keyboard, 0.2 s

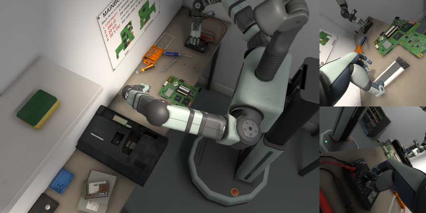R 169 1182 1076, 0 100 -1, -19 -1 -98, 13, tips 9 23 104, 19 51 107, 3 47 102, -10 45 102. L -111 1144 690, 1 100 0, -39 0 -92, 39, tips 12 -4 96, 13 -75 97, 5 -37 62, -9 -34 55. Base. Camera 1971, -3 87 49, 100 4 0

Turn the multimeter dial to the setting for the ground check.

R> x13 thumb -4 -18 13 index 2 16 9 middle 0 6 3 ring 0 6 0 L> x1
